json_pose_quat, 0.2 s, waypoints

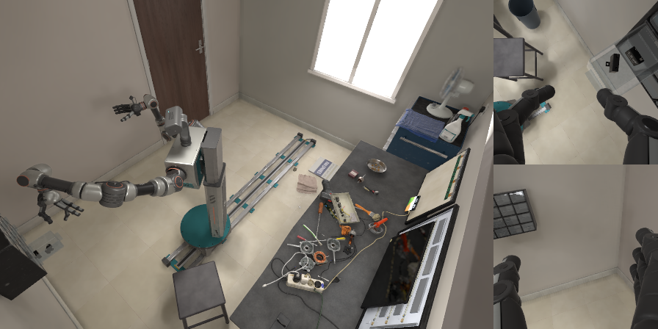R 569 -189 447, 72 69 -7, 69 -72 -5, 126, tips 0 -75 145, 23 74 147, 0 74 147, -23 74 147. L 492 619 426, -23 44 -87, 93 37 -5, 48, tips 0 34 145, 23 -102 129, 0 -32 147, -23 -102 129. Base. Camera -449 1190 1539, 7 -69 -72, -99 -13 4
{"right": {"position": [0.569, -0.189, 0.447], "rotation": [0.270, -0.685, -0.256, -0.626], "gripper": 0.126, "thumb": [0.000, -0.075, 0.145], "index": [0.023, 0.074, 0.147], "middle": [0.000, 0.074, 0.147], "ring": [-0.023, 0.074, 0.147]}, "left": {"position": [0.492, 0.619, 0.426], "rotation": [0.225, -0.546, -0.798, -0.122], "gripper": 0.048, "thumb": [0.000, 0.034, 0.145], "index": [0.023, -0.102, 0.129], "middle": [0.000, -0.032, 0.147], "ring": [-0.023, -0.102, 0.129]}, "base": [0.000, 0.000, 0.000]}

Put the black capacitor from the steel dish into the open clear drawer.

{"right": {"position": [0.570, -0.189, 0.447]}, "left": {"position": [0.490, 0.613, 0.426], "rotation": [0.225, -0.546, -0.798, -0.118], "gripper": 0.049, "thumb": [0.000, 0.035, 0.145], "index": [0.023, -0.102, 0.130], "ring": [-0.023, -0.102, 0.130]}}
